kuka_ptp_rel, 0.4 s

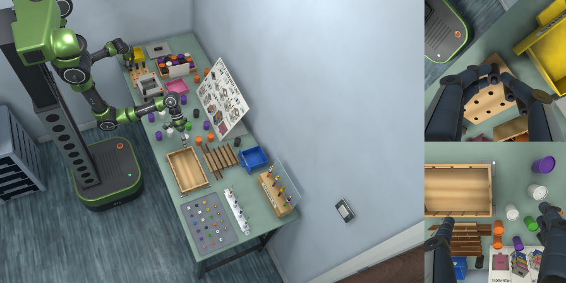R joints 14 2 111 -37 -97 -119, 458 -384 179, 0 0 -100, -9 100 0, 126, tips 0 -75 146, 12 74 147, -12 74 147. L joints 14 -19 110 -23 -57 -143, 380 333 53, 0 0 -100, 71 70 0, 13, tips 0 16 146, 12 -14 147, -12 -14 147. Torso joints 732. Base. Camera 140 -1304 1669, 27 46 -84, 91 -40 7

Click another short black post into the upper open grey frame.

L: PTP_REL {A1 0.07, A2 -0.17, A3 2.29, A4 0.54, A5 -1.93, A6 -1.02}
L: GRIP(0.0)
L: SET_thumb({thumb_x 0.0, thumb_y -18.0, thumb_z -8.6})
L: SET_index({index_x 0.0, index_y 13.8, index_z -6.8})
L: SET_middle({middle_x 0.0, middle_y 12.9, middle_z -6.8})
